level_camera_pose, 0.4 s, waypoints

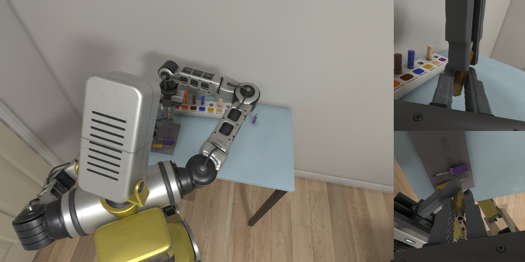R -90 822 618, -4 98 -21, 98 0 -18, 15. L -89 849 617, 94 0 34, 34 0 -94, 15. Base. Camera 999, 3 84 55, 100 -3 0
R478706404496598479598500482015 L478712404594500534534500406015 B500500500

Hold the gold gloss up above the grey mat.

R478706404496598479598500482030 L478712404594500534534500406000
